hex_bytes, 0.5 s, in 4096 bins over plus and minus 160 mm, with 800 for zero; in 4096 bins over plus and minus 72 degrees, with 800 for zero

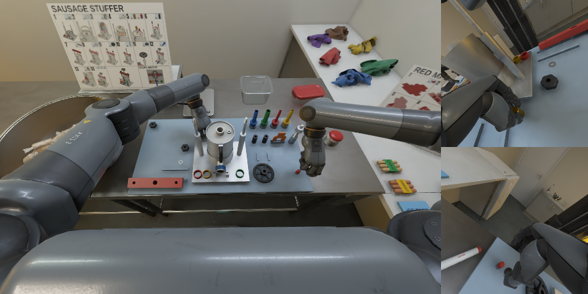R 332 560 260, 0 100 1, 2 1 -100, 34, tips 16 15 120, 27 83 124, 6 48 99, -13 40 66. L -89 611 447, 0 100 0, -52 0 86, 12, tips 17 -31 124, 24 -58 125, 6 -60 125, -13 -40 60. Base. Head 0 58. Camera 655, 0 85 52, 100 0 0

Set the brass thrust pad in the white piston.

80080080080080080000080D7637E280487D7E98009E9858800800800800800800800800800FFF8008008008008008008008008007FF7F37E6800800800800800
